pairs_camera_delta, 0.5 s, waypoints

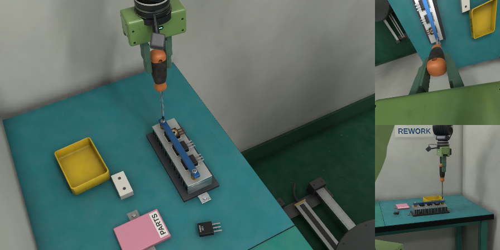R -61 -118 809, 1 65 76, -92 30 -25, 31. Base. Camera 769, -1 -65 -76

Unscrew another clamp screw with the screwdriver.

position x=+2 y=-1 z=+0 rotation rx=+0.4 ry=+29.9 rz=+35.2 grip=-31 | base forward=+0 left=+0 turn_left=+0.0
